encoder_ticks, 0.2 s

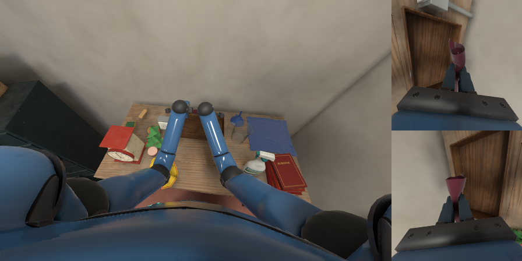R joints -27 27 89 -17 -80 -65, 665 12 243, 63 0 -78, -78 0 -63, 16. L joints -11 20 100 -7 -81 -81, 665 132 242, 63 0 -77, 77 0 63, 14. Torso joints 816. Base. Camera 102 8 870, 55 7 -83, 12 -99 0
1738,2352,3060,1851,1134,1306,16,1927,2271,3186,1972,1129,1132,14,816,0,0,2048

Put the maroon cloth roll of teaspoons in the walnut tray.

1740,2361,3043,1849,1151,1308,13,1932,2280,3171,1974,1140,1128,11,816,0,0,2048
